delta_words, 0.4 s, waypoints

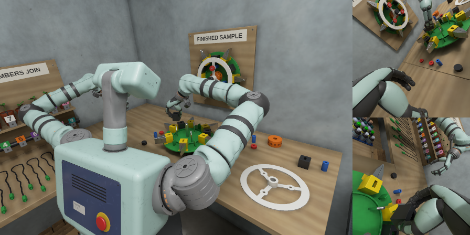R -44 361 835, 11 94 33, -95 0 30, 28, tips 12 18 105, 19 58 106, 6 58 105. L -345 344 937, 0 100 -1, -90 0 -43, 49, tips 13 -9 104, 20 -70 105, 5 -70 105. Base. Camera 1363, -4 41 91, 99 11 0

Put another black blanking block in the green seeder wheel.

R left 45 down 31 near 20 ccw 4 close 14t503527491i498485496m499486495 L right 0 tipaway 0 close 1t500500501m500500500 B500500500
